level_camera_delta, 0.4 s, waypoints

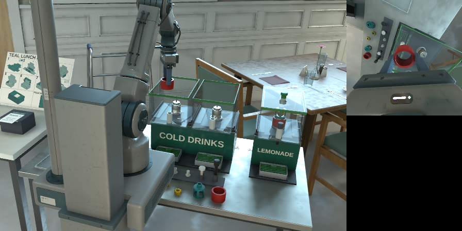R -11 534 1531, -1 100 0, -22 0 98, 56. Base. Camera 1620, 1 42 91, 100 -3 0

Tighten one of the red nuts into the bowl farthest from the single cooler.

R547573608501470500490 B500500500
